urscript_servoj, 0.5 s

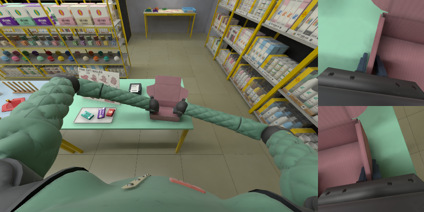R joints 48 39 -80 107 30 -76 73, 707 -107 22, 41 -1 -91, -2 -100 0, 9. L joints 74 35 -114 106 37 -71 90, 714 136 21, 43 16 -89, 2 -99 -17, 22. Torso joints 818. Base. Head 6 50. Camera 133 9 793, 64 7 -77, 10 -99 0
servoj([0.8302, 0.6721, -1.3902, 1.8716, 0.5316, -1.3251, 1.2794]) # right
rq_move(234) # right
servoj([1.2982, 0.6151, -1.9952, 1.8562, 0.6539, -1.2345, 1.5706]) # left
rq_move(204) # left
set_torso([0.818])
set_base([0.000, 0.000, 0.0000])
set_head([0.1032, 0.8714])

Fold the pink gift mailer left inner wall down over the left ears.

servoj([0.8780, 0.7036, -1.3653, 1.9744, 0.5713, -1.3969, 1.2772]) # right
rq_move(158) # right
servoj([1.3642, 0.7219, -1.9541, 1.9787, 0.7148, -1.1151, 1.5545]) # left
rq_move(155) # left
set_torso([0.817])
set_base([0.000, 0.000, -0.0023])
